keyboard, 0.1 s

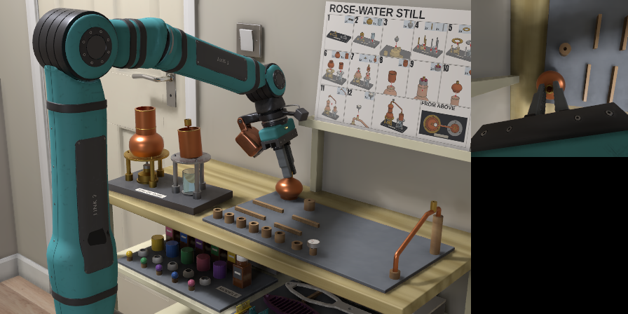R 132 522 1574, 28 95 -14, -46 0 -89, 15. Camera 598, 0 29 96, 100 0 0

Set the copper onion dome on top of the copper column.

> a7 r14 w3 x8
